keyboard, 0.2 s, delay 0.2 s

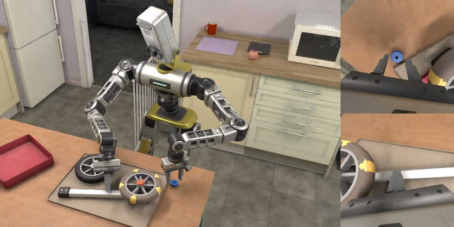R -224 1072 992, 8 76 -64, -99 0 -13, 0. L 56 1078 1064, 0 100 -1, -92 0 -40, 48. Base. Camera 1118, 2 56 83, 100 -4 0

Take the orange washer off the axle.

L> a14 r25 s7 k2 e4 j1 x4
